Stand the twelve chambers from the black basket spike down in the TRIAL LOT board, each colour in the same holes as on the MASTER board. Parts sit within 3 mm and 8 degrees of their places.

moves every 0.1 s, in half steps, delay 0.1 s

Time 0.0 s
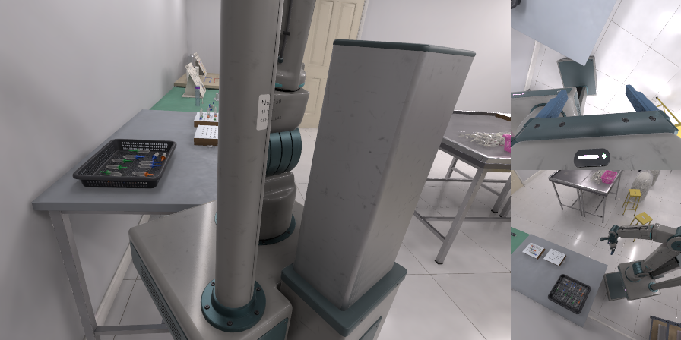C525 R519542442500600499578500563110e514445363

hold
B500500498
B499500494
B498500487
B497500480
B496500474
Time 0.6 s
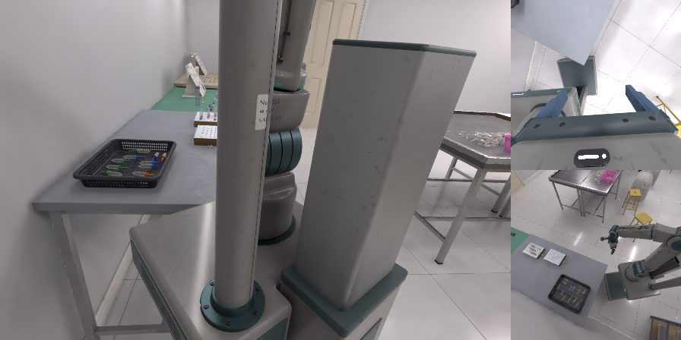C525 R521542442500600499579500561110e515445363

B496500468
B495500462
R502500500 B494500457
B493500452
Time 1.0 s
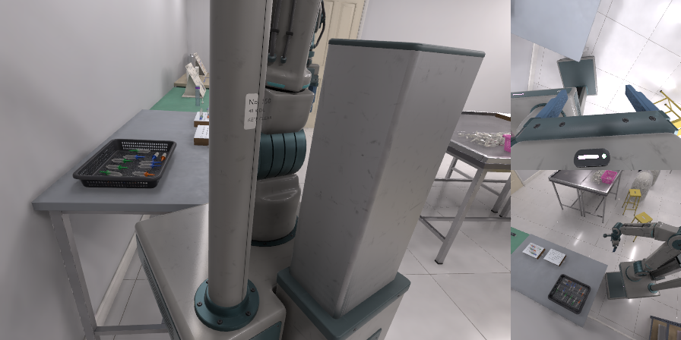C525 R531542439500600499585500553110e517445361

B492500447
B491500441
B491501437
B490501432
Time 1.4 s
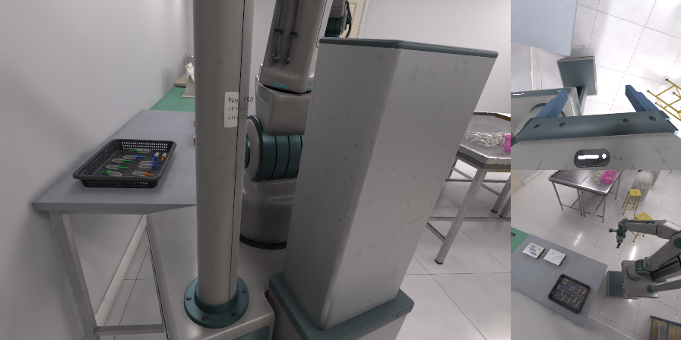C525 R547542432500600499592500539110e520445357

R500500500 B489501429
B489501425
B489501422
B488501419
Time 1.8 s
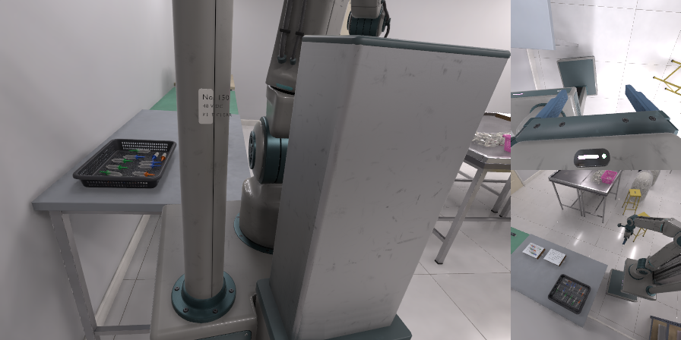C525 R565542420500600499598500519110e523445352

B488501417
B488501414
R500500500 B488501413
B487501412
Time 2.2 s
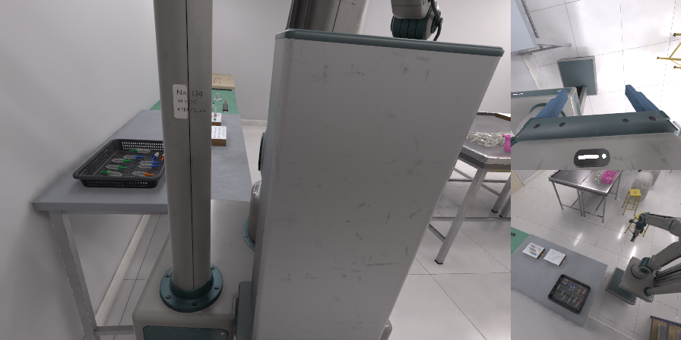C525 R582542401499600499600500494110e525445346

B487501412
B487501412
B487501412
B487501413
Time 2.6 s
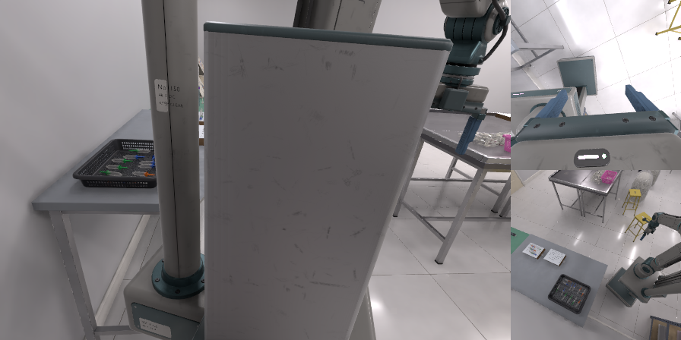C525 R594542378499600499595500469110e525445339

B488501414
B488501416
B488501418
B488501421
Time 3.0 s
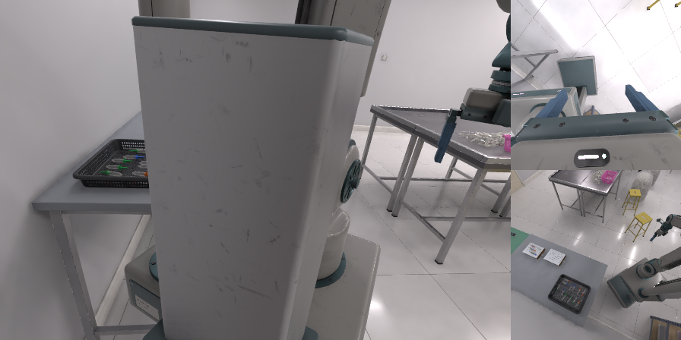C525 R600542353499600500584500446110e523445332

B489501424
B490501428
B490501432
B491501437
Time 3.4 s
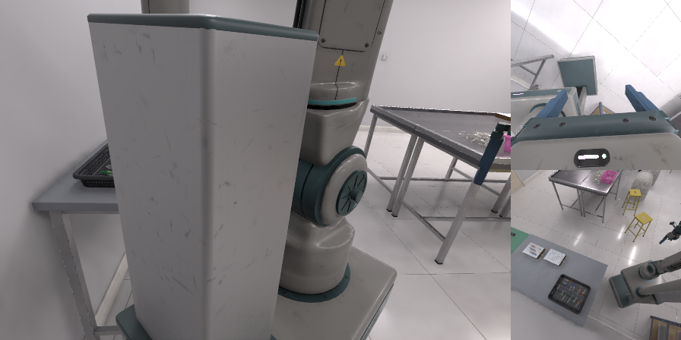C525 R600542330499600500570500429110e521445327

B491501441
B492501446
B493501451
B494501457
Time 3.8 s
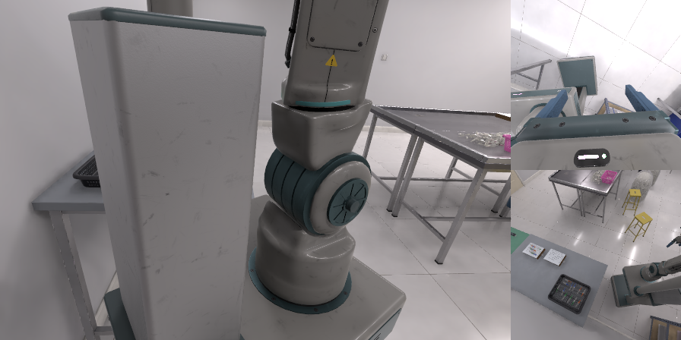C525 R596542312499600500557500418110e518445324

R501500502 B494501462
B495501468
B496501474
B497501480
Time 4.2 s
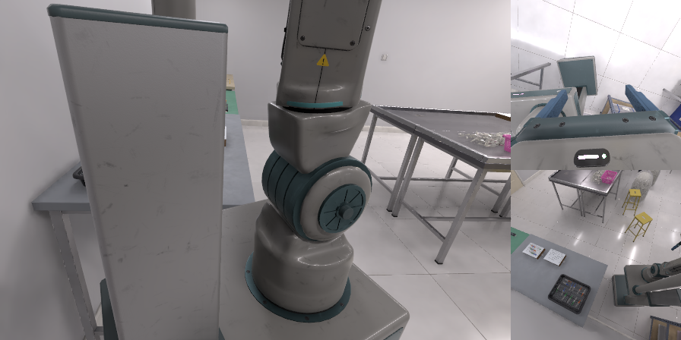C525 R593542302499600500548500412110e516445322

B498501486
B499501492
B501501498
B504501504
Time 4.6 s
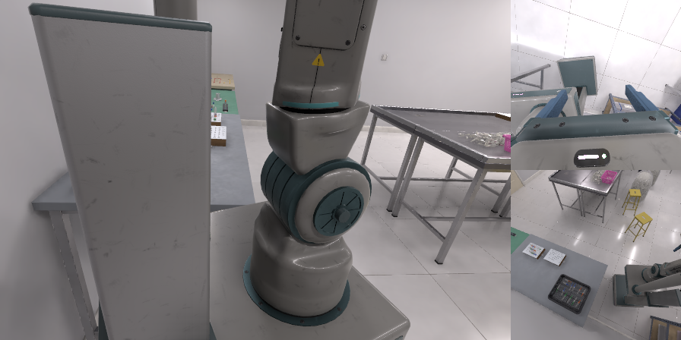C525 R591542299499600500544500410110e515445321

B509501510
B514501516
R501500502 B519501520
B523501523
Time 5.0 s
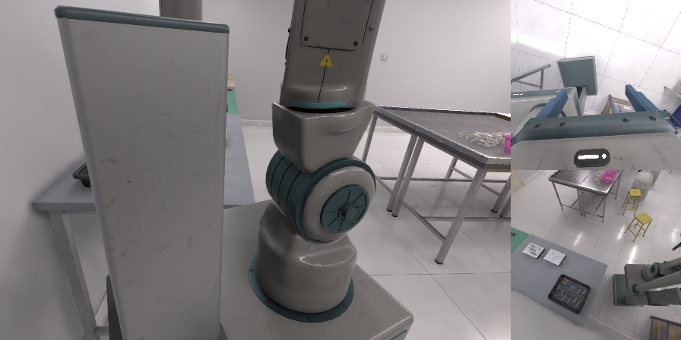C525 R596542304499600500548500412110e520445324

B527501528
B532501533
B537502538
R501500502 B541502544
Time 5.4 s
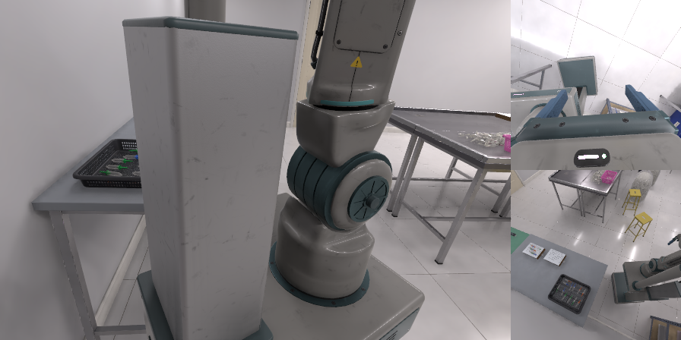C525 R608542319499600500556500417110e532445332

B544502549
B548502553
B552503558
B555503563
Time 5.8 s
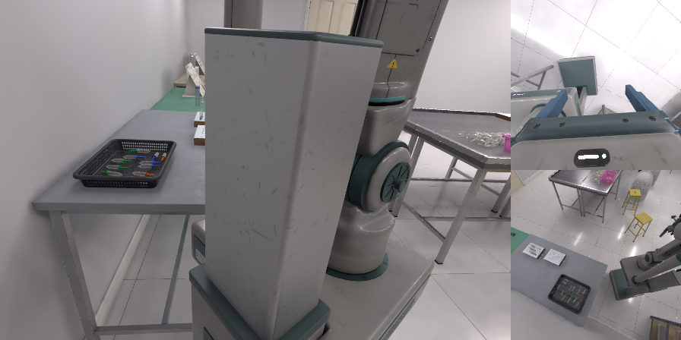C525 R624542345499600500569500427110e547445346

B558504566
B561504569
B564504573
B567505576
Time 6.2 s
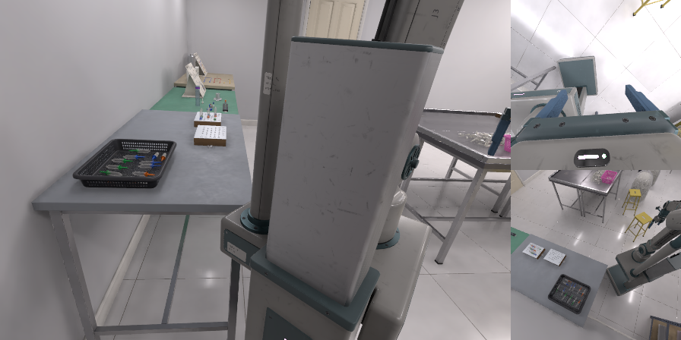C525 R639542382499600500582500443110e563445368

R500500502 B569505579
B570505581
B572506582
B573506585
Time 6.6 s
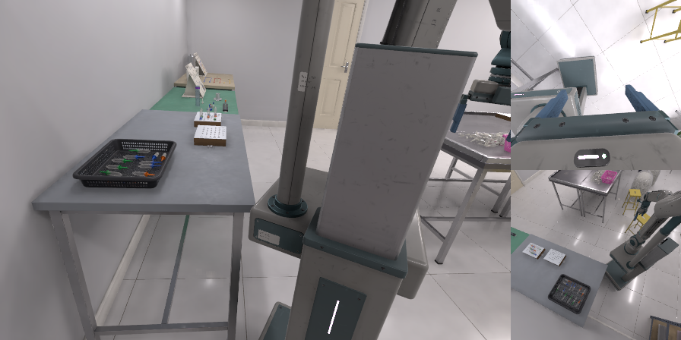C525 R646542428499600499593501464110e576445397

B574506585
B575506585
B575507587
B575507586
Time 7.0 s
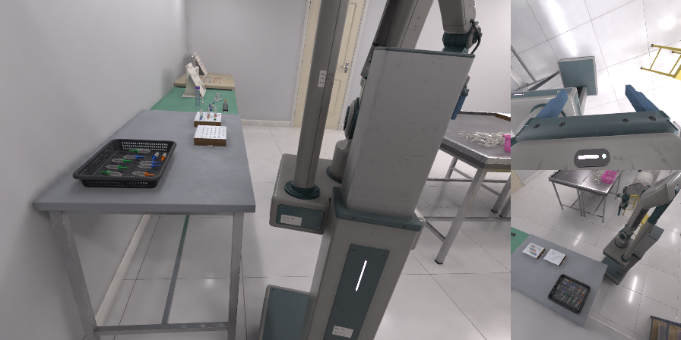C525 R641542478499600499599501489110e582445430

B575506585
B574506582
B573506583
B572506582
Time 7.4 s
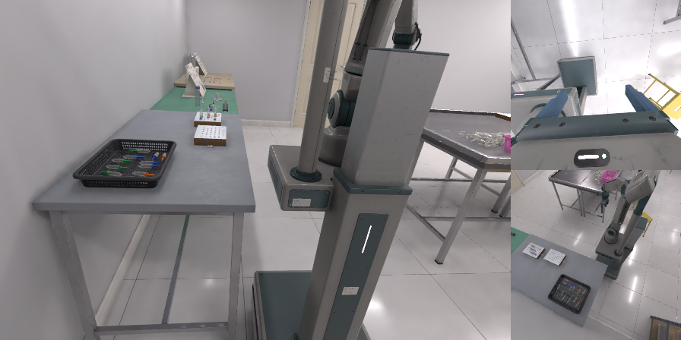C525 R623542525500600499599501515110e578445463

B571506579
B569506577
B566505574
B564505570
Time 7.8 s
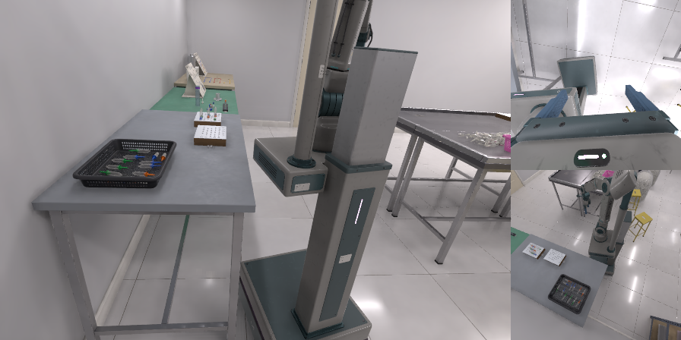C525 R596542564500600499592501539110e568445493

B561505567
B558504565
B555504559
B552503555
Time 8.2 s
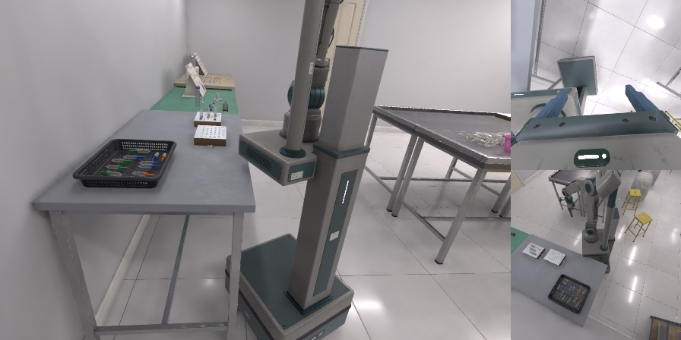C525 R565542591500600499582500558110e553445515

B549503551
B545502547
B541502542
B536501537
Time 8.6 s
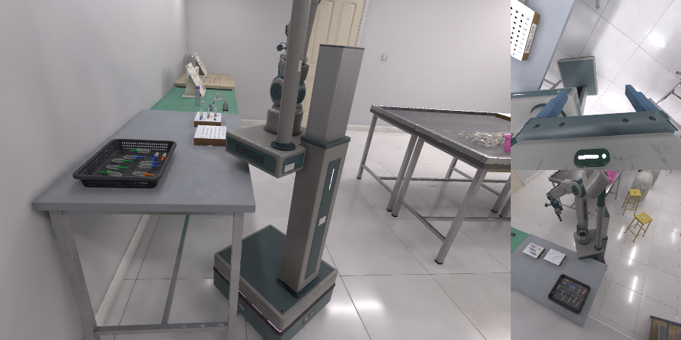C525 R537542608500600499571500571110e539445530

R502500499 B532501532
B527501528
B523501523
B518500517
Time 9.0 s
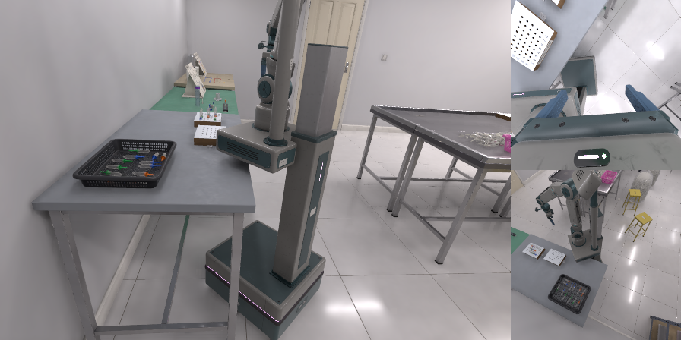C525 R518542615500600499563500578110e529445538

B514500512
B509500509
hold
hold
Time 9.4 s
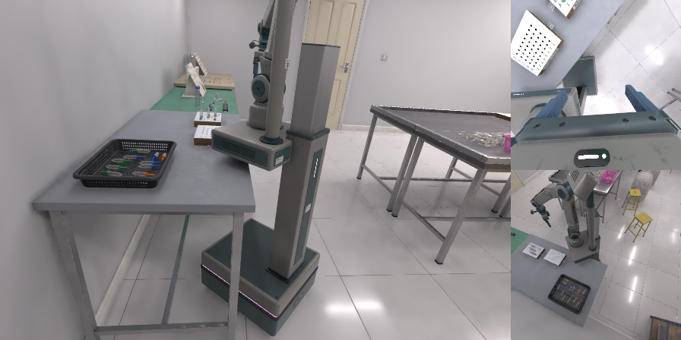C525 R511542618501600499560500580110e525445540

hold
hold
hold
hold
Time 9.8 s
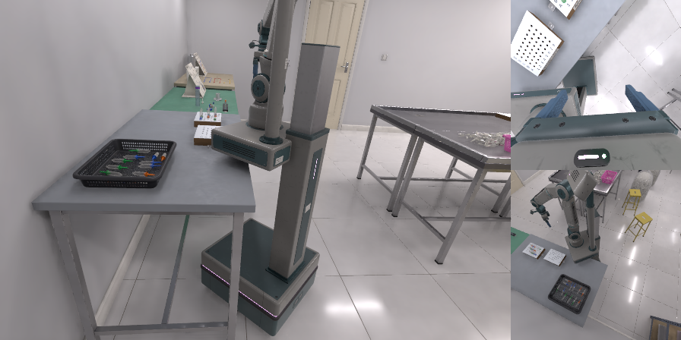C525 R511542618500600499560500580110e525445540

hold
hold
hold
hold
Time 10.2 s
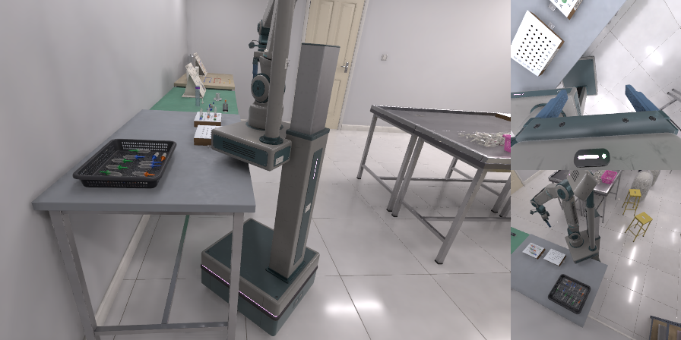C525 R511542618500600499560500580110e525445540

R490502491500496500460
R476506482500490500460
R455512464500480500460
R436518449500472500500
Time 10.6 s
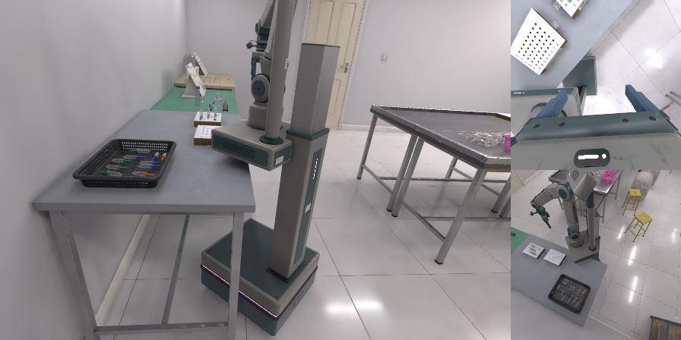C525 R506544614501600499554500584096e527445538

R424520440500466500460
R421522437500464500460
R419522436500464500460
R419522436500464502500
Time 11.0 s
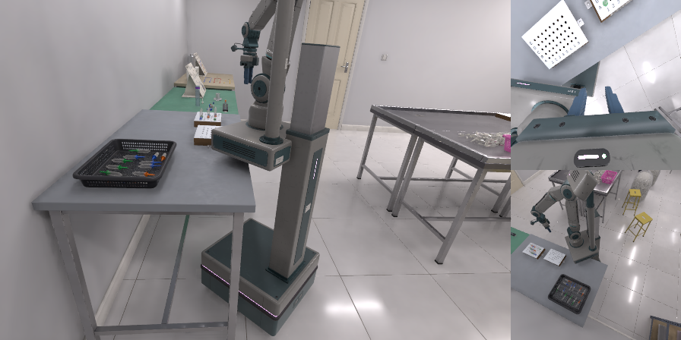C525 R489548601501600500531500595026e530446536

R417522436500464502500
R419522436498464501500
R428518443498468500500
R442516452500474500500
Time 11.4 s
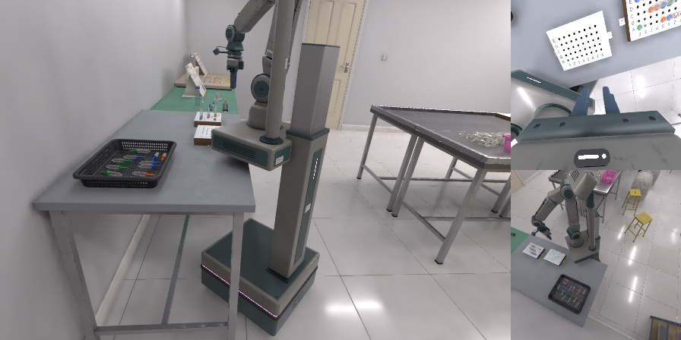C525 R473553588502600500505500600026e527445538

R459510467500482502500
R474506479500490502500
R487504493500494502500
hold
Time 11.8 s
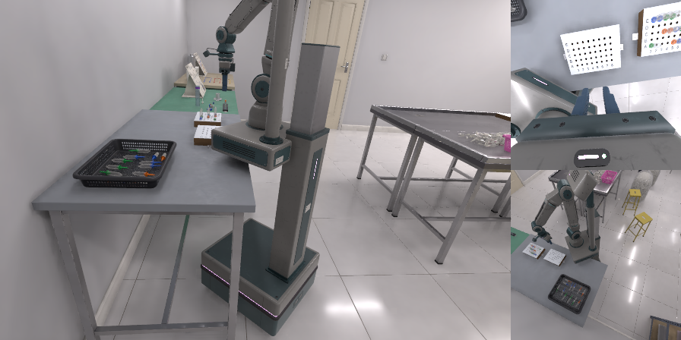C525 R467554583501600500496500600026e525445540

R500500500
hold
hold
R483500494
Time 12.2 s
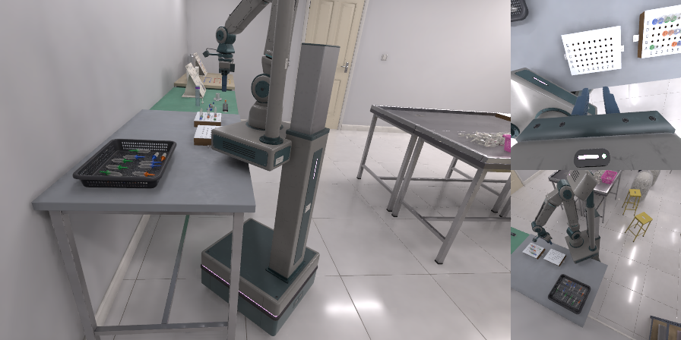C525 R467555583501600500495500600026e525445540

R463500484500494500500
R436502469499482498500
R416506458499468498500
R403508451499450496500
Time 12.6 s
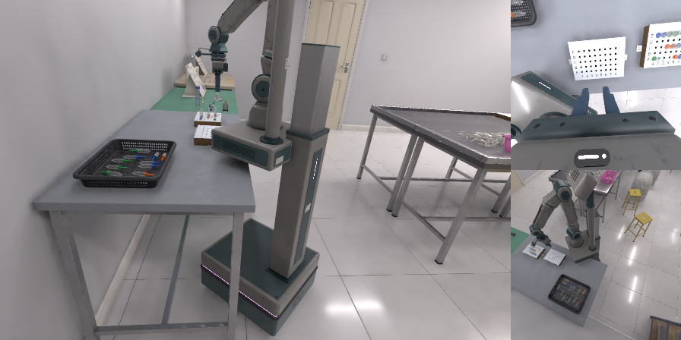C525 R455555577502600500483501599026e516444543

R403508445497436495500
R404510441497428495500
R408512440497428497500
R410514438495428497500
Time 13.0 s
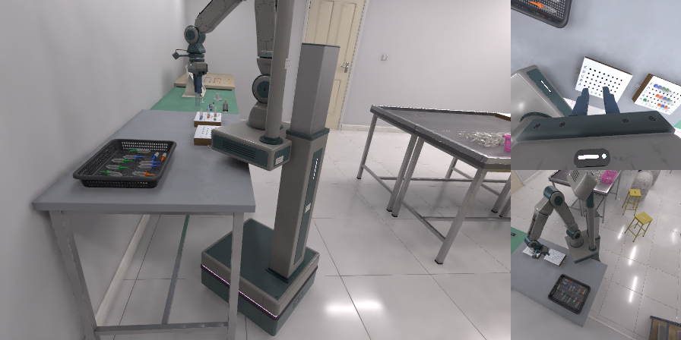C525 R434557565506600500438504578026e499446546

R413516435495428497500
R417520430493428496500
R420522426493430496500
R422524425493430496500
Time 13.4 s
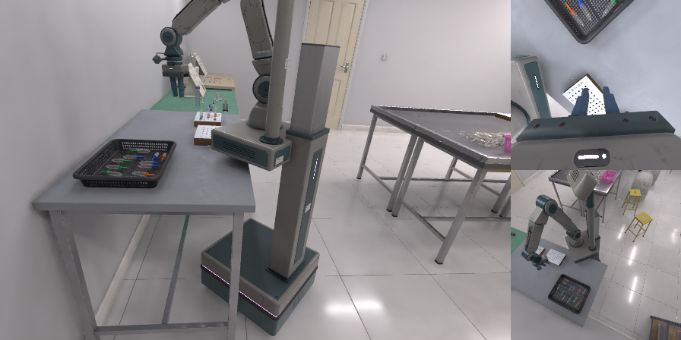C525 R416561550510599499407510536026e482451546

R427526422493430496500
R432528419491430496500
R437530416491430496500
R439534415488430497500e428544482
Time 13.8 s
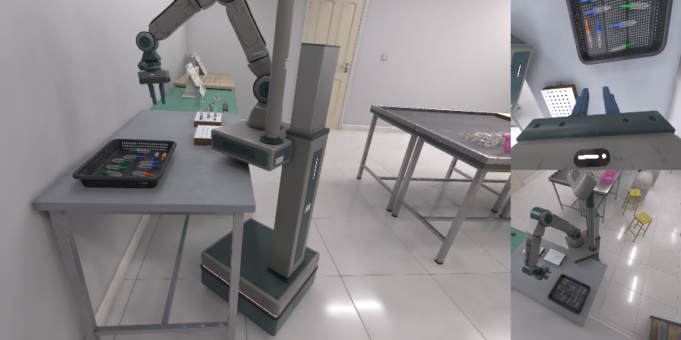C525 R401568533515599499402514484026e465459545

R444536412488430497500e431548481
R451538409488430497500e433552481
R455538408488430497500
R460540405486430497500
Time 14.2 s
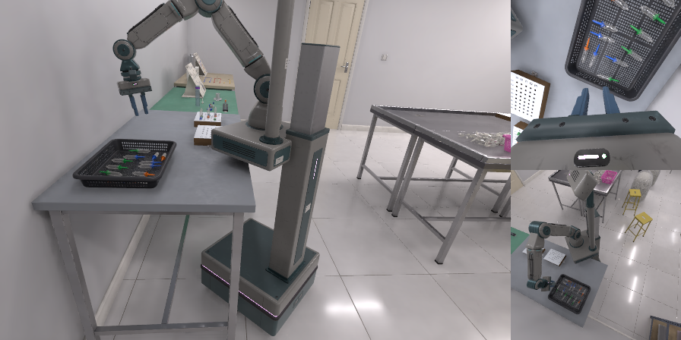C525 R390576514519598499425513436026e450470540

R464542406486430497500
R468544405484432496500
R472546404484434498500
R475550403486440499500
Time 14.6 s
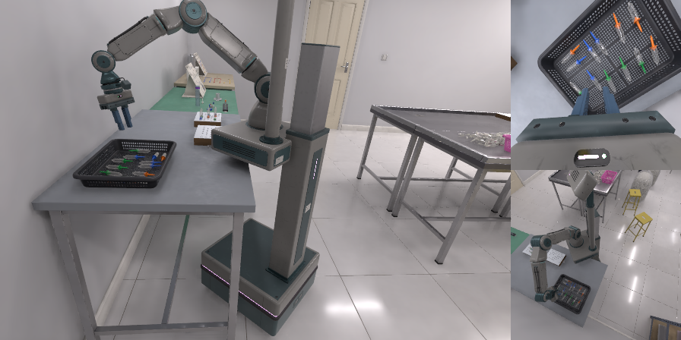C525 R383585493522597498466506406026e437485534

R480554406488450499500
R484556426492468498500
R489554452496486499500
R494542476
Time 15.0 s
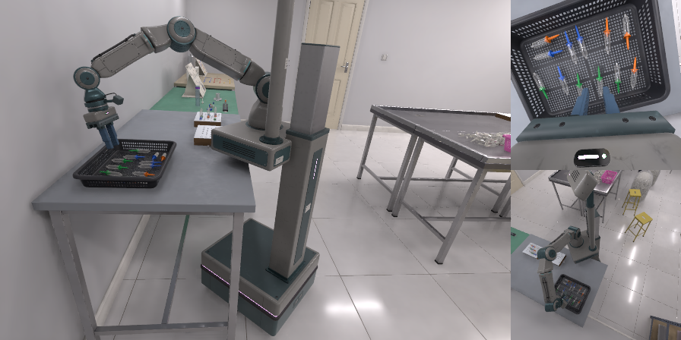C525 R380597477525597499492501400026e430501525

R500528492
R500512500
R500504502
hold
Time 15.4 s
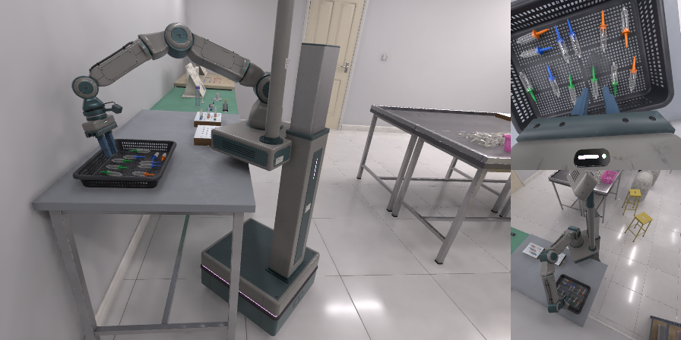C525 R380601476524597498491500400026e429503524

hold
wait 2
R493518504
R486534507500498500500
R486548505
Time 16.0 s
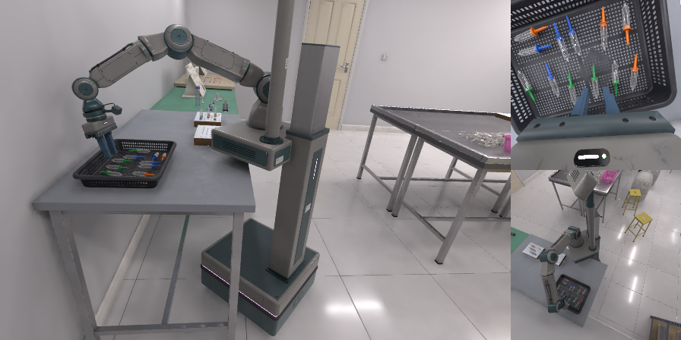C525 R378604477524597498492500400026e428506524

R491550502
R496544501
R498532501
R500516500
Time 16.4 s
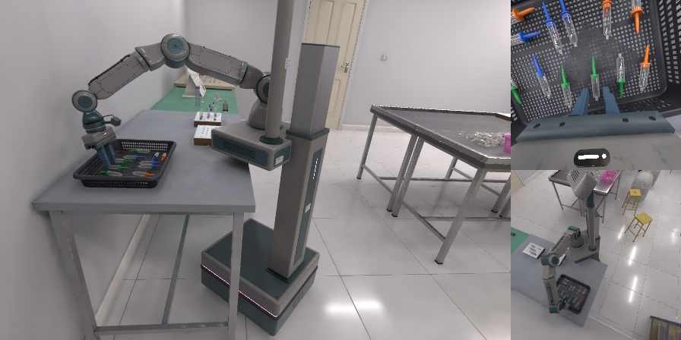C525 R377613477524597499492500400026e426513523

hold
hold
R502500500500500500483
hold
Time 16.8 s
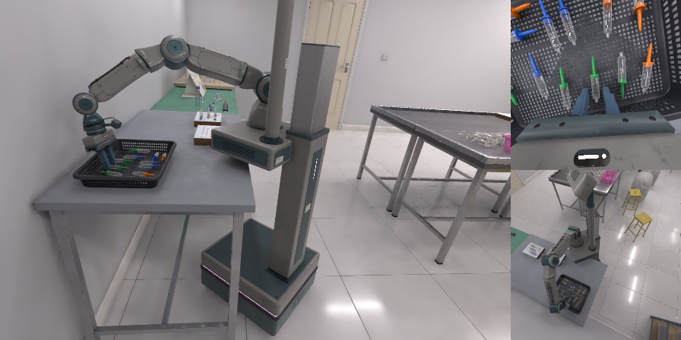C525 R377614477524597498492500400013e426513523

hold
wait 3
R500482500
R502462500
R508434502
